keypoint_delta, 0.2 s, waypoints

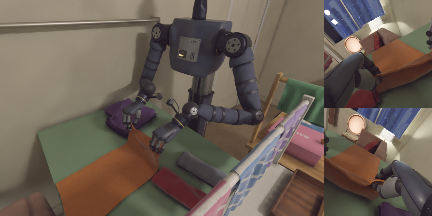R -136 527 659, -8 94 -34, -69 -30 -65, 0, tips 15 42 122, 20 56 126, 4 53 125, -12 47 121, -27 49 109. L -19 527 534, -36 93 -6, 69 31 65, 0, tips 16 -41 123, 16 -57 125, 4 -53 126, -13 -48 121, -27 -50 110. Base. Camera 1441, 1 53 85, 100 -3 0

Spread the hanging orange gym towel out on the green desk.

R507515506514503513514506512t504528486i499479491m501490495r500500500l500500500 L507514507517504512516507511t504470484i503520492m501511494 B500500500
